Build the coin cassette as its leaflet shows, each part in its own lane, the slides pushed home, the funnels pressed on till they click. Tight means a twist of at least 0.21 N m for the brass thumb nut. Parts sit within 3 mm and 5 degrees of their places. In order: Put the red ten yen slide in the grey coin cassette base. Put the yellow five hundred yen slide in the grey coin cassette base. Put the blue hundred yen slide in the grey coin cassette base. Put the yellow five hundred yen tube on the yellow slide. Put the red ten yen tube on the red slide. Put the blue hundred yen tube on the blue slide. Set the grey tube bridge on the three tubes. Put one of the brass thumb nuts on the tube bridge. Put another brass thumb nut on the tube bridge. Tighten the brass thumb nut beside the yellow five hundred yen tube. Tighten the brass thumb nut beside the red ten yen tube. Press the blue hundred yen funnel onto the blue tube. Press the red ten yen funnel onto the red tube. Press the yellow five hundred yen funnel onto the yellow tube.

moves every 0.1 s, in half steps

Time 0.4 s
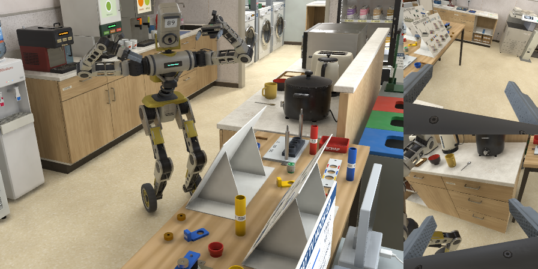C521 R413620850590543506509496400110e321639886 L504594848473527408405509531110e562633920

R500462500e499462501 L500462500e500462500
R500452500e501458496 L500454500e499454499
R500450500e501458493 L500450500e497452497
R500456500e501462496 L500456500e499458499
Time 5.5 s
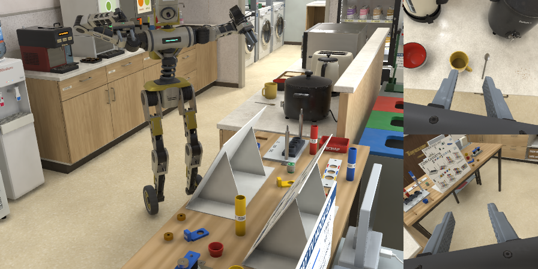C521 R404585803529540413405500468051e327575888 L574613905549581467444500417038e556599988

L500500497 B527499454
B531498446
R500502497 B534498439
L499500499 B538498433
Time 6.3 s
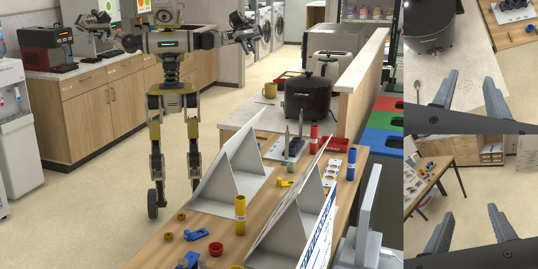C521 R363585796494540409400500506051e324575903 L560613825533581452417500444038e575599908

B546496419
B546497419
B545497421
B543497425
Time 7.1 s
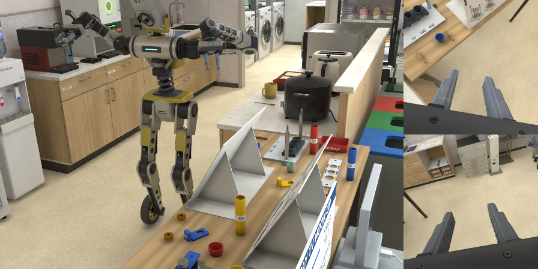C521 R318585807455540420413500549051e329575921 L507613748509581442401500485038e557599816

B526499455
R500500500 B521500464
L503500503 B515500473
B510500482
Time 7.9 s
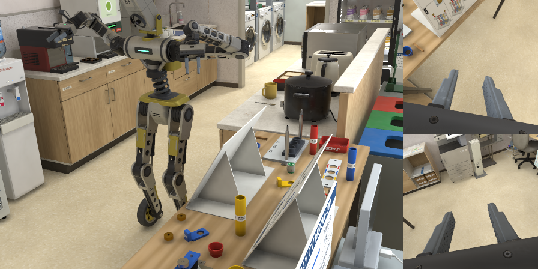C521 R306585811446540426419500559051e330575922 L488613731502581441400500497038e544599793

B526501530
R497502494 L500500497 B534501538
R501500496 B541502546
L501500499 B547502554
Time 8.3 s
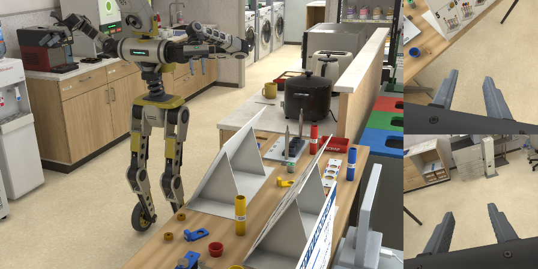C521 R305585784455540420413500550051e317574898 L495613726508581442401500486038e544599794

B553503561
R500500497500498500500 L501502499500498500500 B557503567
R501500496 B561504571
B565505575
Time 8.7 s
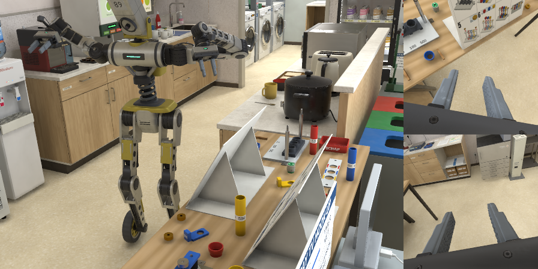C521 R311585738472540413405500530051e300575852 L508613718520581445406500466038e543599795

B568505578
B569505581
B570505582
B570505581
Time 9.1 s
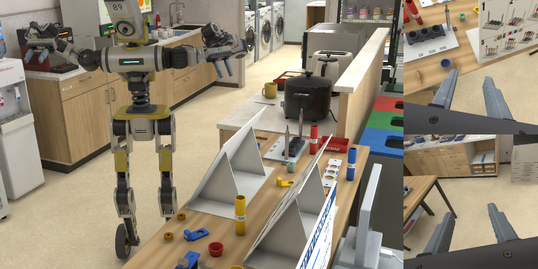C521 R330585685494540409400500507051e292575792 L527613713533581451417500444038e542599796

B569505579
B566505577
B563505574
B559504569
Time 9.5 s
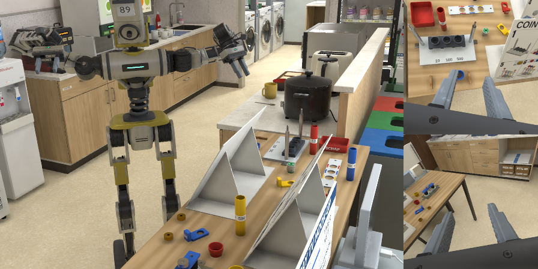C521 R361585639515541410401500483051e299575735 L545613712543581460432500426038e541599797

B555503564
B549503557
B543502550
R499498504 B536501542
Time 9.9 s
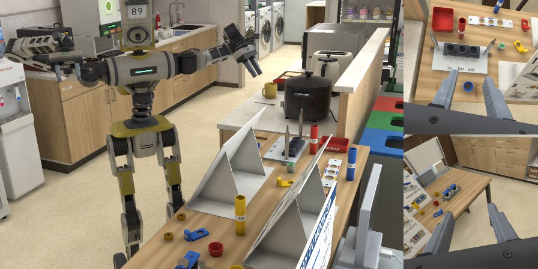C521 R391585610531541414406500466051e313575693 L559613715549581468446500416038e540599797

B529501534
B522501525
L500500500 B514500516
R497500503500502500500 L499500499500502500500 B506500507
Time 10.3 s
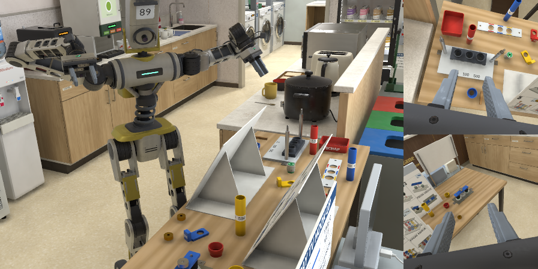C521 R406585599538541417409500459051e321575676 L566613717552581473454500411038e540599797

L497498500 B507500503
R497498503 B517500503
B531500505
B544500507
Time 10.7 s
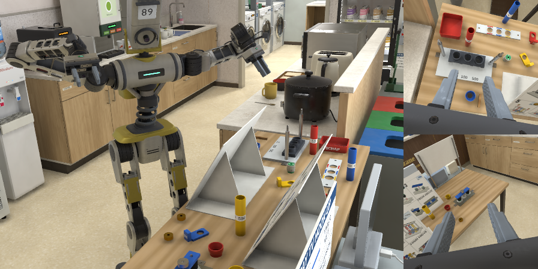C521 R410585593538540417409500458051e325574668 L569613713552581472454500411038e542599792

B554500510
B560500511
B562501511
B561501511
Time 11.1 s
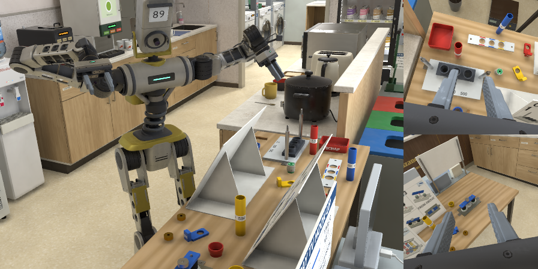C521 R427585570541541418410500456051e339574643 L582613694553581474456500410038e553599774

B557501510
B551500509
B542500507
B530500505
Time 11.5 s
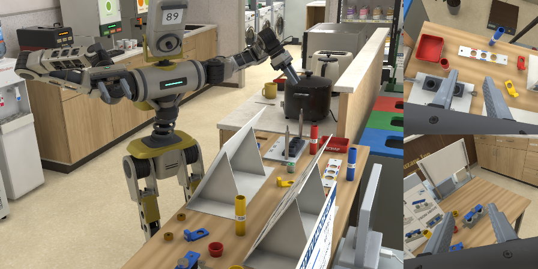C521 R443585550543541419412500453051e353574621 L594613679553581476459500409038e563599757

B516500503
hold
hold
hold
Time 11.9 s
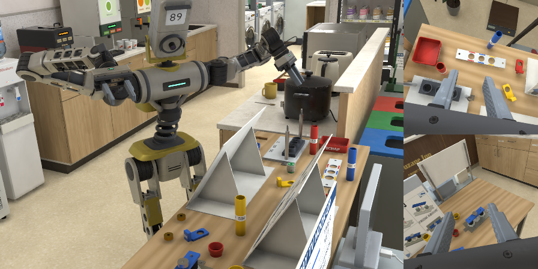C521 R445585547543541419412500453051e355574617 L596613676554581476460500409038e564599755

hold
hold
hold
hold
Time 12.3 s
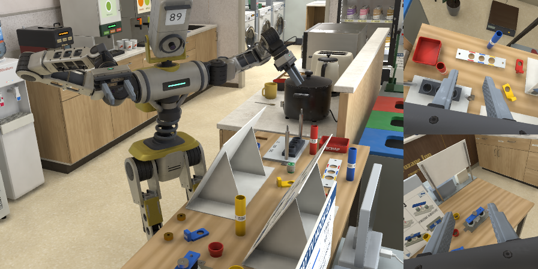C521 R445585547543541419412500453051e355574617 L596613676554581476459500409038e564599755

R514526497503486503500 L502518477500514500500
R528554490507472504500 L504540452500530500500
R538578486510460507500 L504558428500544500500
R542588487510452509500 L504568416500552500500
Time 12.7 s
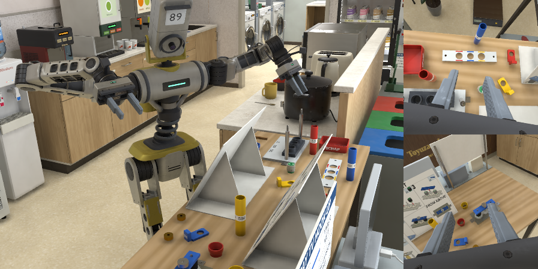C521 R452598545558547434425500434051e355582612 L597622665546581464438500421038e565599754

R543588488510452509500 L505574412499556499500
R541584488509456511500 L505574412499556499500
R539584490508456512500 L504574411499558499500
R536584490506456511500 L502576412500558500500
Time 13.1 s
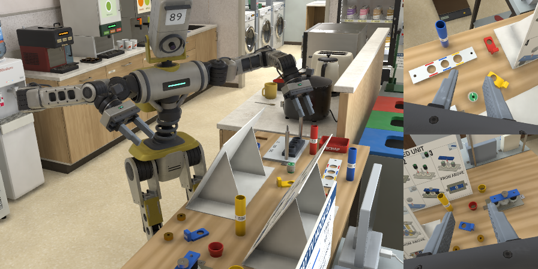C521 R461616543573556460452500412051e358598600 L598639646527581448411500453038e571601747

R531574490505460510500 L502576412500556500500
R524556495503468508500 L502574415497556500500
R513530498500482506500 L502570418497556500500
R504510498 L503568423499554499500
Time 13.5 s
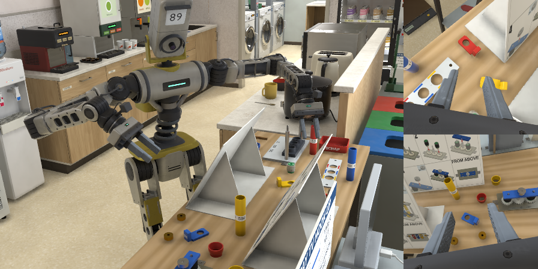C521 R465626542576560475469500405051e365617591 L598653630507581442401500488038e580607733

R500500500 L501566425499550499500
L501566428500548500500
L501564431500548500500
L502560433499546499500e509538408
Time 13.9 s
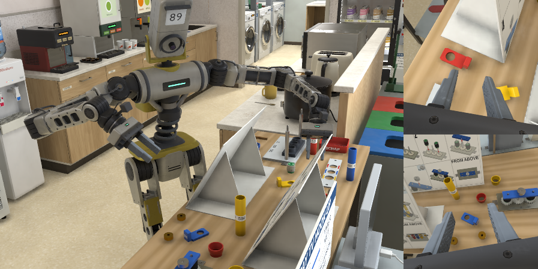C521 R465626542576560475469500405051e365617591 L599669612482581444404499529038e585616714

L502550445499538499500e504528416
L501536460499528499500
L501520479500516500500
hold
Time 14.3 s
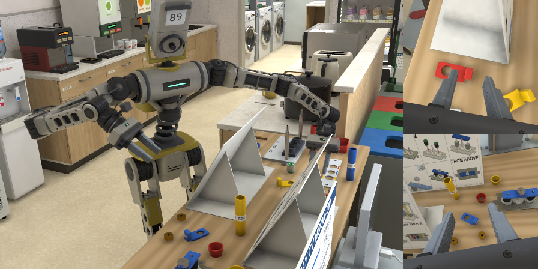C521 R465626542576560475469500405051e365617591 L599676605472581448411499546038e585622700

hold
hold
hold
hold
L494532492
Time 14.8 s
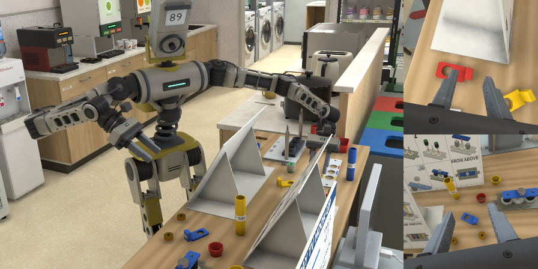C521 R465626542576560475469500405051e365617591 L599676605473580447411500546038e585621699

L488564481499500499500
L486572479
L489558482
L492542488500498500500
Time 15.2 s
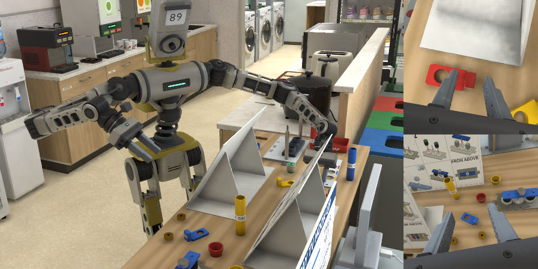C521 R465626542576560475469500405051e365617591 L596690601473580447411500546038e584627695

L494528492
L498514496
hold
hold
hold
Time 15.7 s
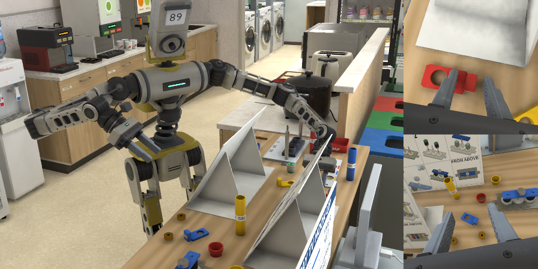C521 R465626542576560475469500405051e365617591 L596693600473580447411500545038e583629693

L500500500500500500462
hold
hold
hold
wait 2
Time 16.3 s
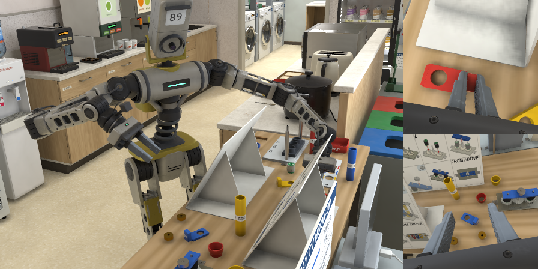C521 R465626542576560475469500405051e365617591 L596693600473580447411500545012e583629693

L500476500
L500450506
L500428530
L498420558
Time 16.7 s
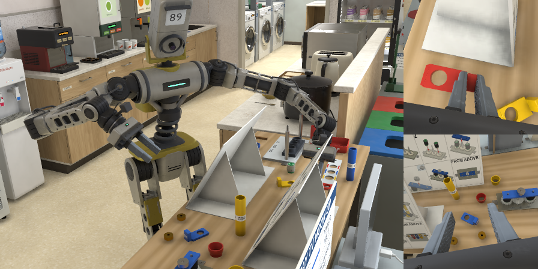C521 R465626541576560475469500405051e365617591 L596683602473581447411500545012e585625698

L496420575
L493426581
L489434585
L487436588
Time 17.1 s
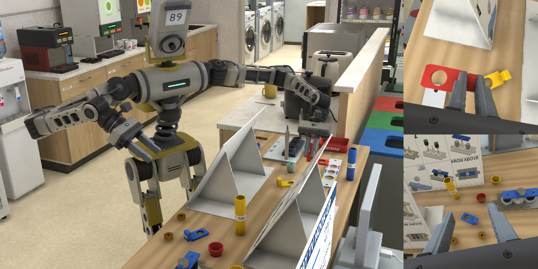C521 R465626542576560475469500405051e365617591 L594666622474580447411501545012e585616717

L484442591
L482446593
L481450594
L478452597500500500500
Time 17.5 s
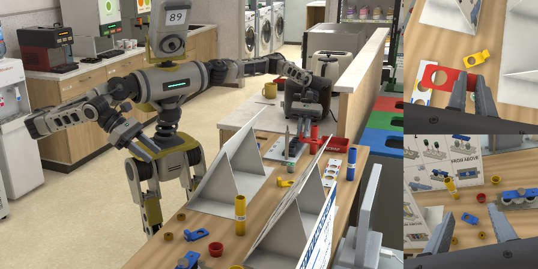C521 R465626542576560475469500405051e365617591 L590654642474580447411501545012e579606736

L476458600
L474464602e437456580
L476472603500500503500e428466578
L476478603e422464570
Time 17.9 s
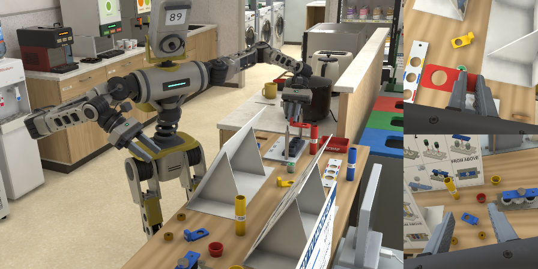C521 R465626542576560475469500405051e365617591 L585647664474580446410501544012e565597754

L473488606e416468564
L473498606e415478557
L477512604
L479528603
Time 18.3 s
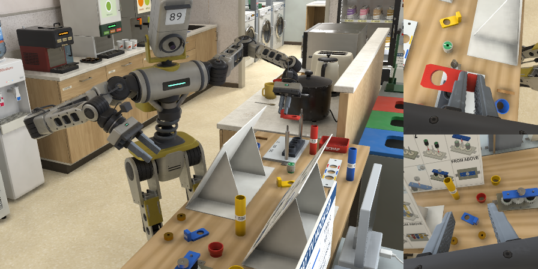C521 R465626542576560475469500405051e365617591 L580648687474580446410501544012e546591766

L481544597
L487556591
L491568584
L495576577503498500500
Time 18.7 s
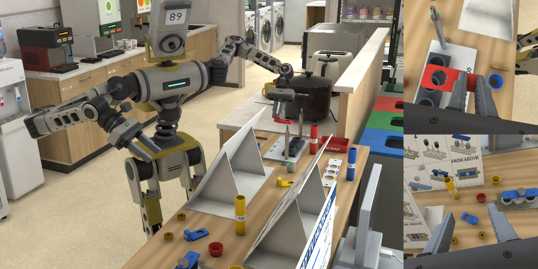C521 R465626542576560475469500405051e365617591 L576661706474580446410500544012e534591771

L499584569e488526508
L501586564
L502578554500500500500
L503566541
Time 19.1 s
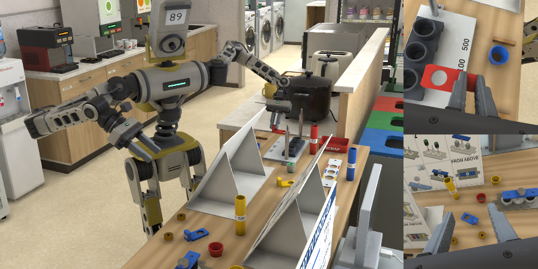C521 R465626542576560475469500405051e365617591 L577678719474580446410500543012e533597772

L502538521
L502512507
hold
hold
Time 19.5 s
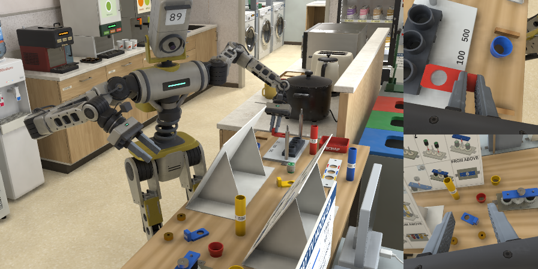C521 R465626542576560475469500405051e365617591 L577681720474580446410500544012e534599772

L501524499
L504546498
L507542498
L508526497
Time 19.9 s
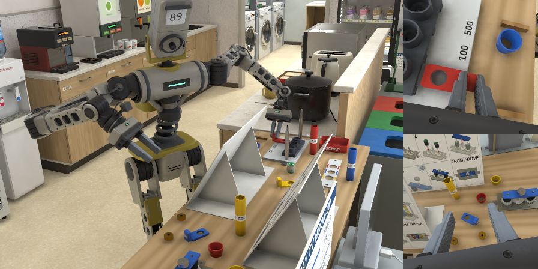C521 R465626542576560475469500405051e365617591 L578689720474580446410500544012e537602771

L510512495
L511502494
L514500494
L514500494
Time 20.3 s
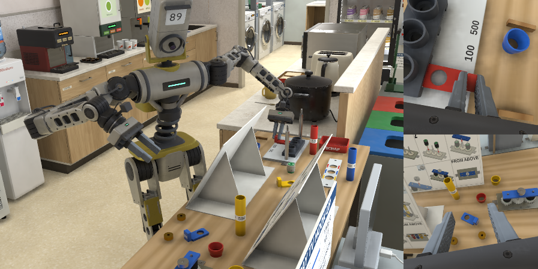C521 R465626542576560475469500405051e365617591 L580690719474580446410500544012e540603770

L508500497
L503500497
hold
L500500500
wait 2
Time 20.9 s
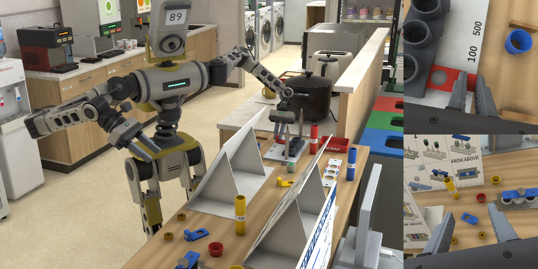C521 R465626542576560475469500405051e365617591 L581690718474580446410500544012e541603770

L499500501
hold
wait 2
L499500501500500500510
L497500503500500500509
